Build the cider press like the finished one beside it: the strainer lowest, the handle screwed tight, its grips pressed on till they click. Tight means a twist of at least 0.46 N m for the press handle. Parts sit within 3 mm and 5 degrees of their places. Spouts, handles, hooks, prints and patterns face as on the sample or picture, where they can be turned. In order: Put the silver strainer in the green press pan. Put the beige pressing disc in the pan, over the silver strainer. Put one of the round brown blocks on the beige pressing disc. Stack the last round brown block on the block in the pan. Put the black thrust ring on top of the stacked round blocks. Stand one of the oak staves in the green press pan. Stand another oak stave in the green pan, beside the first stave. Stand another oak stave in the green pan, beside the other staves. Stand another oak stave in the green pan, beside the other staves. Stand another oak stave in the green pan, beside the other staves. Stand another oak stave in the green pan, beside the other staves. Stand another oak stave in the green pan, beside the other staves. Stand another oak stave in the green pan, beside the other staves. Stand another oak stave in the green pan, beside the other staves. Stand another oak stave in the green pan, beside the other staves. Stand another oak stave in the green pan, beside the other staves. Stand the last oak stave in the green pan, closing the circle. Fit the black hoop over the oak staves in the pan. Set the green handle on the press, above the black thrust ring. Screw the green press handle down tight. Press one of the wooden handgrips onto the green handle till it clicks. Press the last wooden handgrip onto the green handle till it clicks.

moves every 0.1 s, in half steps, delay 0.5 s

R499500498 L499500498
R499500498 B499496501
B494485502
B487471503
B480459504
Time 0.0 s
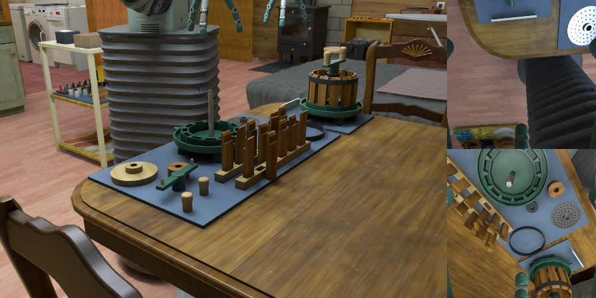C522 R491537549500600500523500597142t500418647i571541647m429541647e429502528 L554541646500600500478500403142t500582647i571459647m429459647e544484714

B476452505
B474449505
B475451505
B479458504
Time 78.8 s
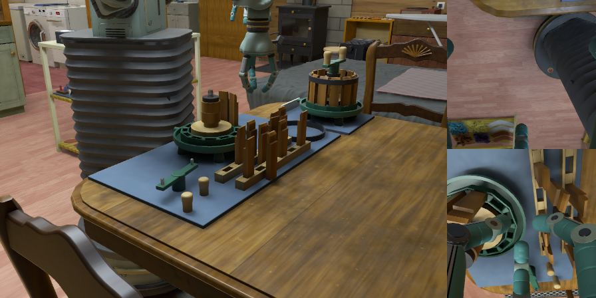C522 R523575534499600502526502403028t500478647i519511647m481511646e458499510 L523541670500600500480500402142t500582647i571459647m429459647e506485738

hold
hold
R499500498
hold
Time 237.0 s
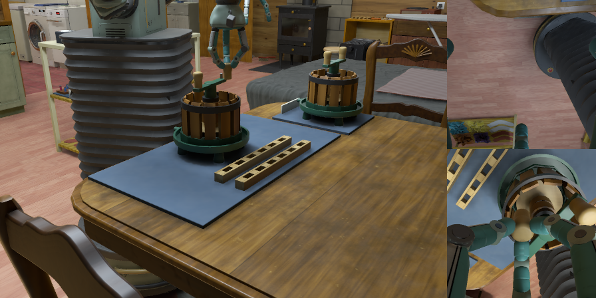C522 R502556534500600499409501542018t500484645i515509646m485509646e439497502 L523541670500600500480500402142t500582647i571459647m429459647e506485738

hold
R497498499
hold
R500500500501500502500
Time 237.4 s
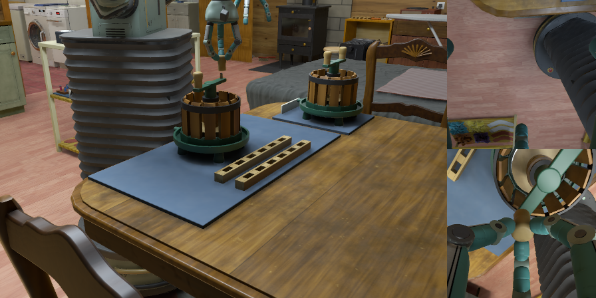C522 R498555555500600499409501542018t500484645i515509646m485509646e447496506 L523541670500600500480500402142t500582647i571459647m429459647e506485738

R500502500499500503500
R500506500
R500510500
R499514498
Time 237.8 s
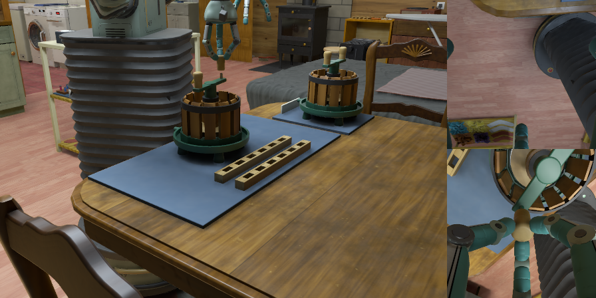C522 R497556555500600500409500542018t500484645i516509646m486509646e447496506 L523541670500600500480500402142t500582647i571459647m429459647e506485738

R497518499
R497516499
hold
hold
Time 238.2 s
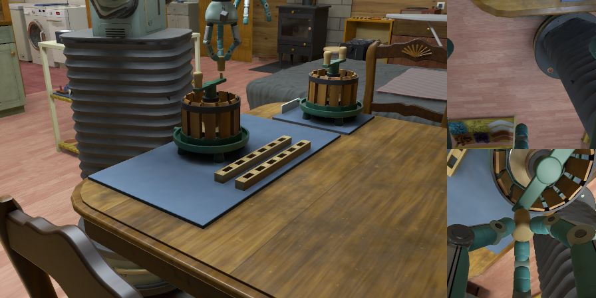C522 R498557555499600500409499542018t500484645i516509646m486509646e448496506 L523541670500600500480500402142t500582647i571459647m429459647e506485738

hold
hold
hold
hold
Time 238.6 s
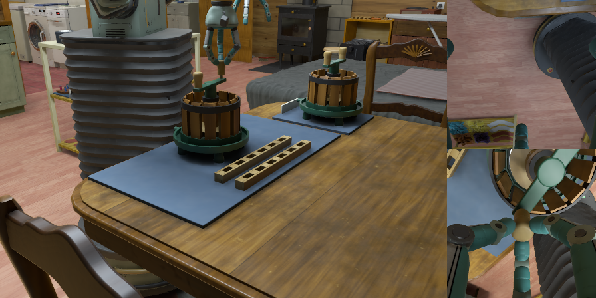C522 R498559555499600499409499542018t500484645i516509646m486509646e449497506 L523541670500600500480500402142t500582647i571459647m429459647e506485738

R497498499
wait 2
R497502499
R497504499
R497512499
R497516499
R497524499
R497526499e508508503
R497528499
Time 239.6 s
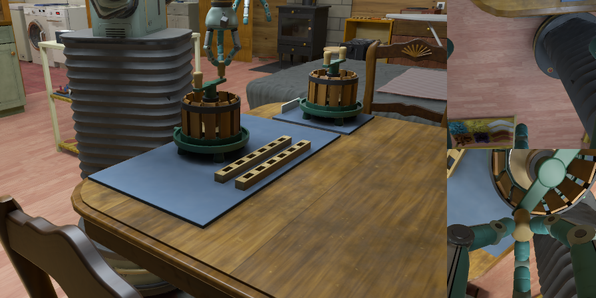C522 R498560555499600500409499542018t500484645i516509646m486509646e449498506 L523541670500600500480500402142t500582647i571459647m429459647e506485738

R497530499t500529481i464479470m534479471
R497530499
R497530499
R497530499500500504500
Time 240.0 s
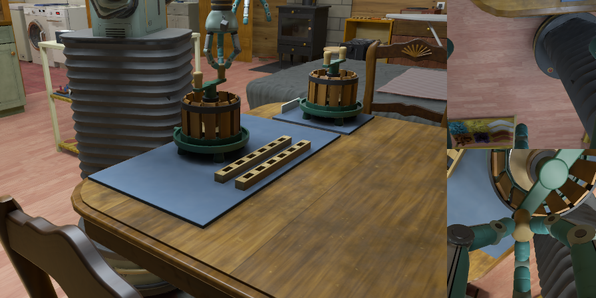C522 R498562555499600499409500542018t500484645i516509646m486509645e449499506 L523540670500600500480500402142t500582647i571459647m429459647e506485738

hold
hold
hold
R496526497
R496522497
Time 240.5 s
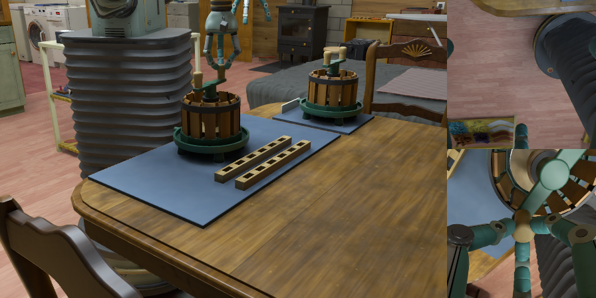C522 R498562555500600499409500542018t500484645i516509645m486509645e449498506 L523541670500600500480500402142t500582647i571459647m429459647e506485738

R497516499
R497506499
R497498499
R497492499
R497492499
hold
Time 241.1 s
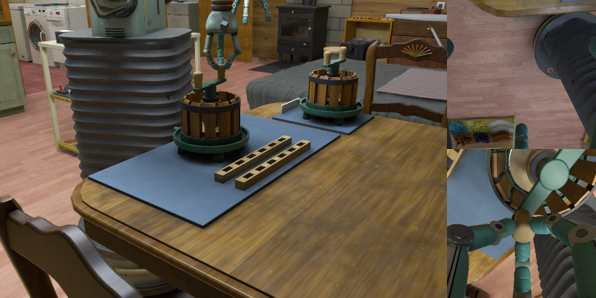C522 R498562555499600499409499542018t500485645i516509645m486509645e449498506 L523541670500600500480500402142t500582647i571459647m429459647e506485738

hold
Rt500522487i471483479m528483479
Rt500508497i489494495m510494495
Rt500499500i501500500m499500500
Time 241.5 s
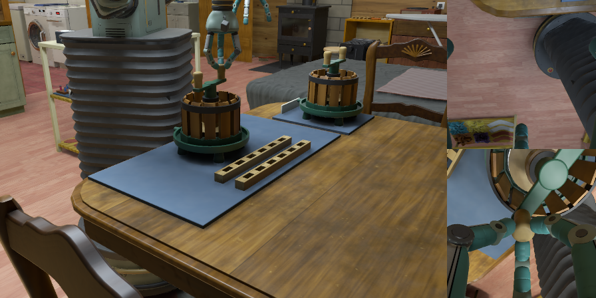C522 R498562555498600499409498542018t500484645i516509646m486509645e449498506 L524541670500600500480500402142t500582647i571459647m429459647e506485738

Rt500498500i502501500m499501500
Rt500497499i502501499m498501499
Rt500497499i502501499m498501499
Ri502501500
Rt500498500m497502500
R496496500t500494501i504502501m494503501
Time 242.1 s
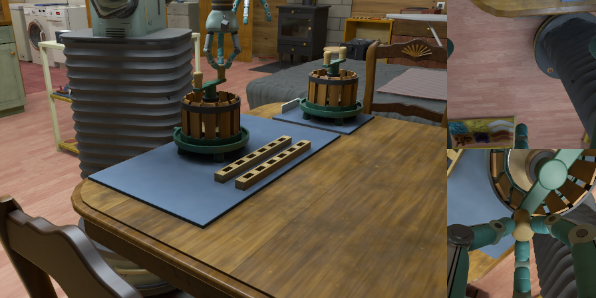C522 R498562555498600499409499542021t500483646i517510646m485510646e449498506 L523540670500600500480500402142t500582647i571459647m429459647e506485738

R496480500501500497500t500486501i511507500m487507501
R495462503t500478501i518511500m481510501
R489444514t500473501i523513501m477513501
R479434532501500497500t500472500i525514500m475514500
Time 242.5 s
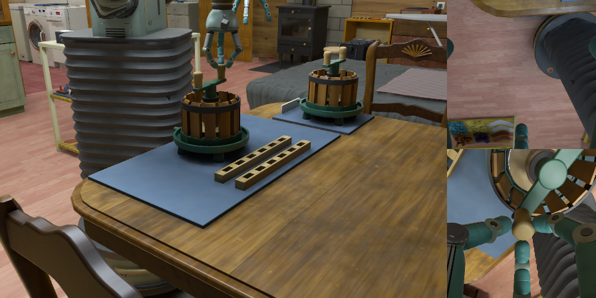C522 R498561555498600499409499542028t500479645i520511646m482511645e449498506 L523541670500600500480500402142t500582647i571459647m429459647e506485738

R467436557t500473500i525514500m474514500
R457442578t500472500i525515500m474514500
R450452587t500478500i521512499m479512499
R451458585
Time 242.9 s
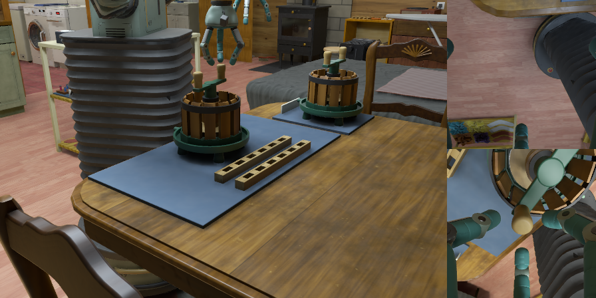C522 R498558556499600500409499542058t500462646i532519646m468519647e448497506 L523541670500600500480500402142t500582647i571459647m429459647e506485738

R460468565t500494499
R470478545t500498500e522478523
R482488524e510486513
hold
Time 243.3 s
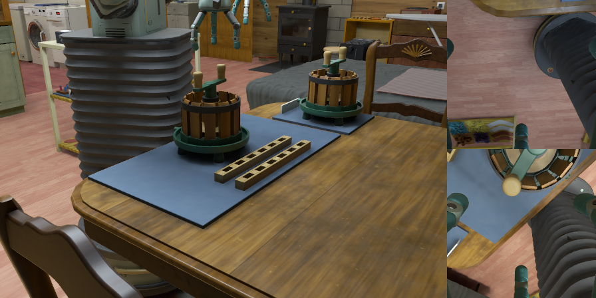C522 R491546567501600500409501542136t500424647i566538647m434538647e451489510 L523541670500600500480500402142t500582647i571459647m429459647e506485738

hold
hold
hold
hold
